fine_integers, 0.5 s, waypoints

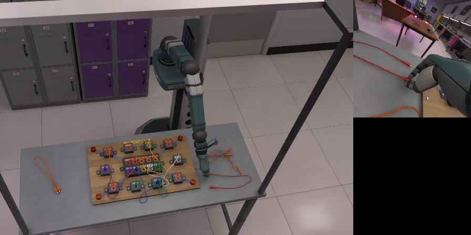R 0 709 32, -23 7 -97, 26 97 0, 0, tips 15 37 123, 16 58 125, 6 45 63. Base. Camera 619 1688 1846, -24 -59 -77, -96 25 10
13,70914,3216,-3818,-28719,-539,0,1515,3678,12327,1589,5795,12467,640,4466,6256,0,0,0

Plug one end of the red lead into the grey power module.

460,70055,1425,-3929,-28736,-416,0,1571,4564,12032,1692,4965,12192,634,4420,6295,-1,0,-1
